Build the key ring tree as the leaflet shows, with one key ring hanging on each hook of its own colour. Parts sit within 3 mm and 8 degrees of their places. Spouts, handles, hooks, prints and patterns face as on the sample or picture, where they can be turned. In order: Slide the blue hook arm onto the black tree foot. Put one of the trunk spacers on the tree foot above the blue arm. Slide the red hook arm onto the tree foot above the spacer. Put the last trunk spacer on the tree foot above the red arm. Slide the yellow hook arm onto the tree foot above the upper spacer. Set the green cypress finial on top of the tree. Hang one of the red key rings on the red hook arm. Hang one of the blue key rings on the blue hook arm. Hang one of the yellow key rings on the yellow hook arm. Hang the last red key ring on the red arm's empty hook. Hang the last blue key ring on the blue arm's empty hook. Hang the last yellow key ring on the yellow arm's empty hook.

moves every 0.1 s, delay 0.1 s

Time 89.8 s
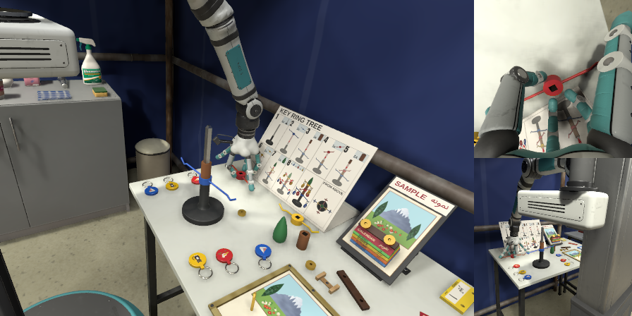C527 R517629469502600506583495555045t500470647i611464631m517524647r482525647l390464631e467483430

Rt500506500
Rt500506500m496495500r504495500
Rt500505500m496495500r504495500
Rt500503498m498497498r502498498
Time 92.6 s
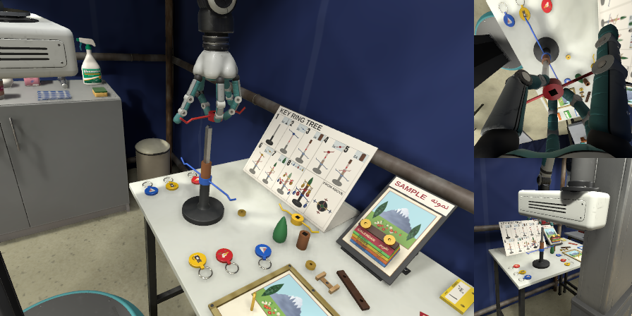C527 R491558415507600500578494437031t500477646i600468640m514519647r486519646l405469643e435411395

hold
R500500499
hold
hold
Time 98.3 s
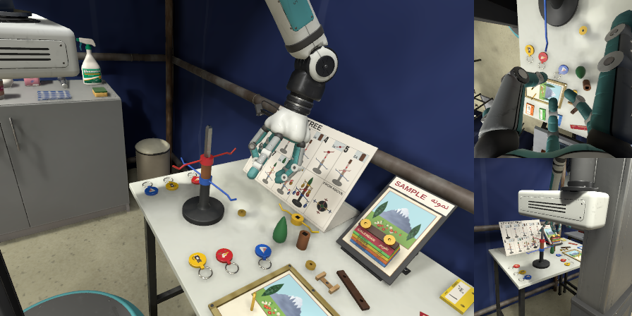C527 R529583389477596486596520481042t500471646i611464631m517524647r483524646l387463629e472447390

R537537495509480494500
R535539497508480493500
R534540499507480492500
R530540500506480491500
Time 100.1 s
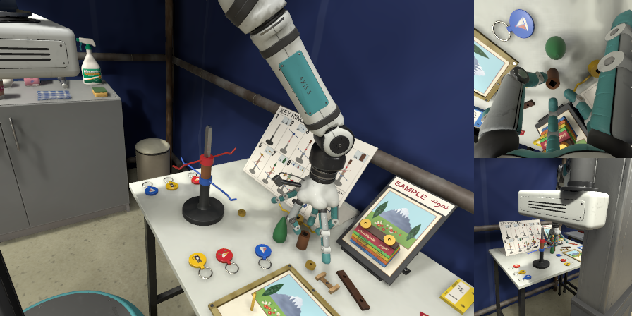C527 R558618388500600500592500540042t500471646i611464631m517524647r483524646l387463629e483485384

hold
R499509500
R499520501
R498522501
R499517500t500501500i501499498m499498500r500499500
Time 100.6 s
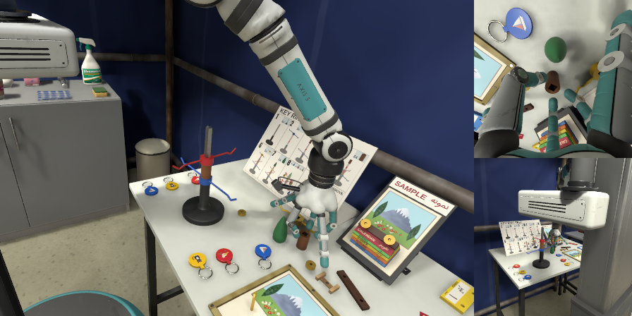C527 R558621388500600500592500540042t500471646i611464631m517524647r483524646l387463629e483490384

R499509499t500505500m497496500r502496500
Rt500508500m495493500r505493500
R499499500t500510500i503499497m494491500r506492500
Rt500502499m499498499r501499499
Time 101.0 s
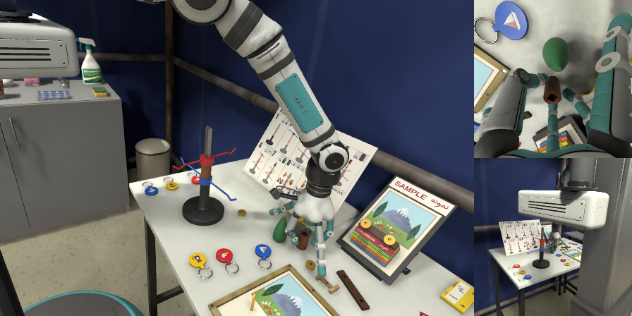C527 R558628388500600500592500540033t500476647i609464633m515520647r485520647l387463629e483495384

Rt500505498i502500498m497496498r503497498l503501503
Rt500508496i499501501m496494496r504495497l506502505
Ri496502504m495494496r504494497l506502505
R499497500i495502504l506502505
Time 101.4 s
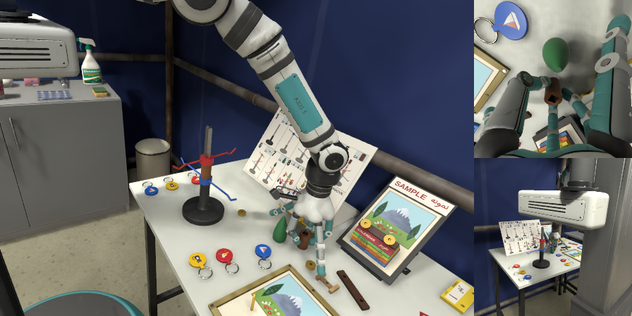C527 R558628388500600500592500540025t500480646i608465633m512517646r488517646l388464630e483495384

R499494500i495501503m496494497l506502505
R499489500i496501503l506502505
R498481500i495502504l506502504
R496473501i495502504l506502504
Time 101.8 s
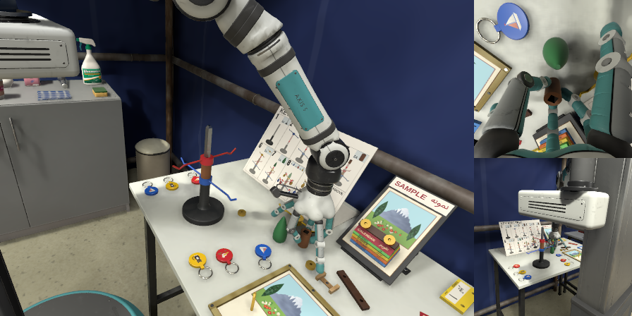C527 R558626388500600500592500540024t500481646i602467639m512516646r488517646l397467637e483492384

R491463503500500501500i499500501m496495497l507502504
R485455505500499502500l507502504
R479451506500499502500
R473451507499500502500r504495497l505501502
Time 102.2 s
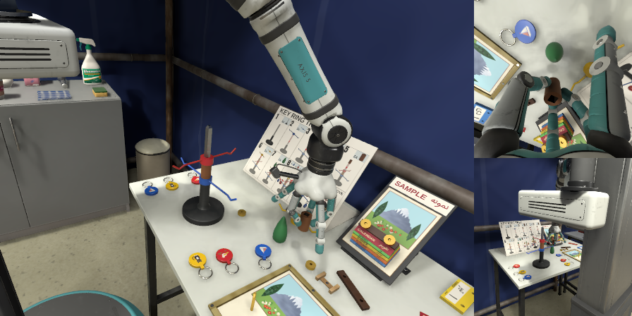C527 R554610389500600500591500540024t500481646i598468641m512516646r488517646l405469642e482475385

R469452508499501502500
R467453509i501500499l503501501
R464456510500501502500
R462458511
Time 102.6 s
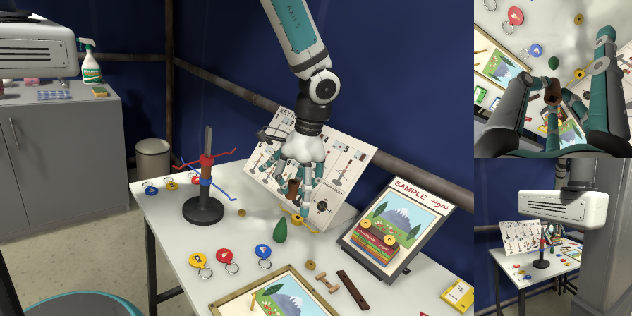C527 R542590392498600499592502540024t500481646i598468641m512516646r488517646l410470644e475451387

R460460512500501501500
R458463513500502500500
R456466514500503500500
R455468516500503500500
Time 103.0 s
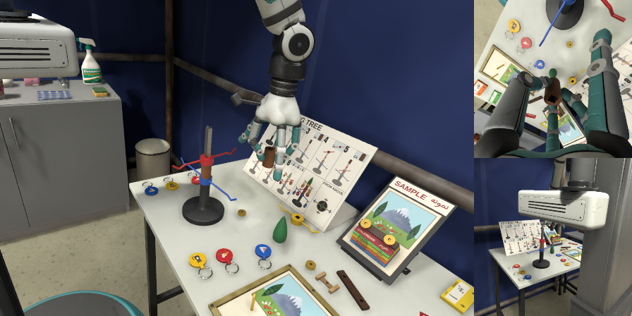C527 R524572397498600499593502538024t500481646i595469643m512516646r488517646l411471645e462431389

R454471519500502499500
R453475521500502499500
R454481523500502500500
R458486524501502500500
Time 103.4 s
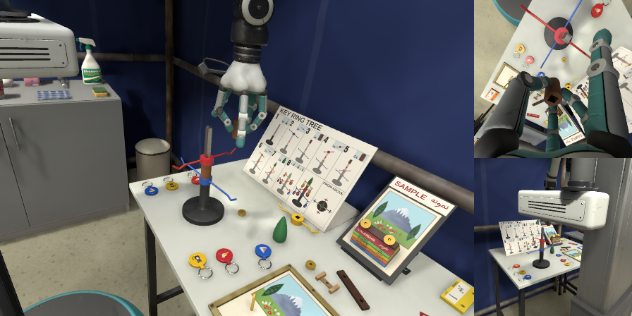C527 R507561404500600499594501535024t500481646i595469643m512516646r488517646l411471645e444416391

R468493520501502500500
R478498514
R490500507
R497500502
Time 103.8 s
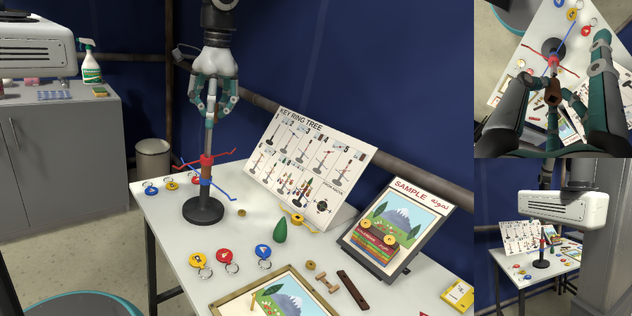C527 R489556415500600499595500532024t500481646i595469643m512516646r488517646l411471645e434410394

hold
hold
hold
hold
R500499498
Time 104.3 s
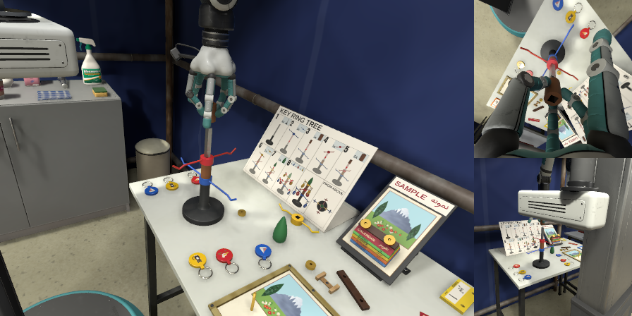C527 R489556415500600500595500532024t500481646i595469643m512516646r488517646l411471645e434410394

hold
R500500498
Rm497495498r504494497
hold
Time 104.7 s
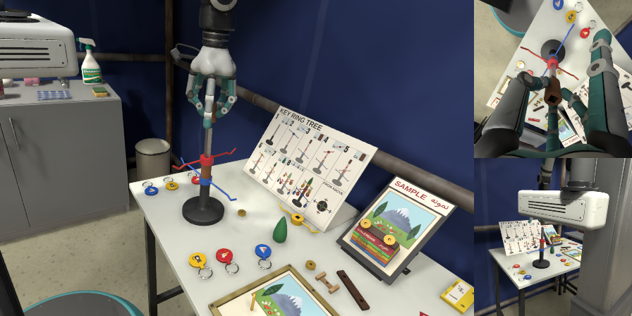C527 R489556415500600500595500532024t500481646i595469643m512516646r488517646l411471645e434410394

hold
R498503499500501500500
R498508499501502501500
R498510499
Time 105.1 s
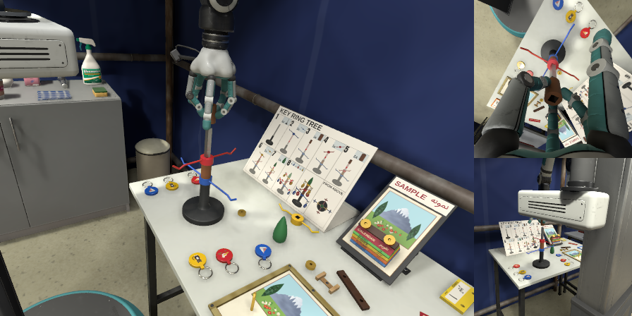C527 R489558415499600500595501531024t500481646i595469643m512516646r488516646l411471645e435411394

R499510498500500500500
R499513498
R499517499
R500522499
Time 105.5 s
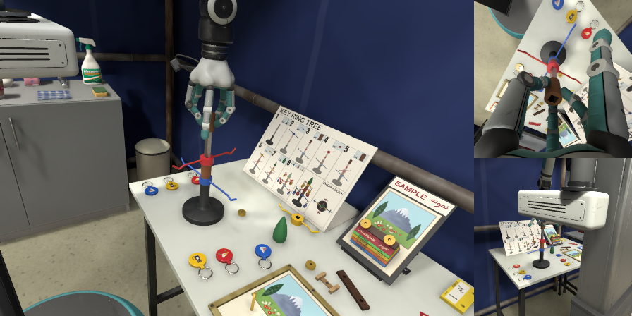C527 R488562415499600500595501530024t500481646i595469643m512516646r488516646l411471645e439413396

R500525499
R499526499
R499526499
R499522499
